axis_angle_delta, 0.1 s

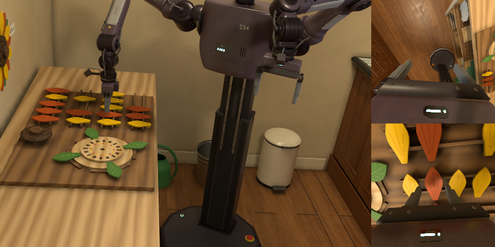R 199 -494 81, 0 0 -100, -90 -43 0, 62. L 453 235 422, 0 0 -100, 0 -100 0, 110. Base. Camera 1788 412 980, -84 -29 -46, -37 92 10

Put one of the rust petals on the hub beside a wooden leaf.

right position: -0.3 0.1 -1.8
left position: 0.0 0.0 0.0
base: 0.0 0.0 0.0
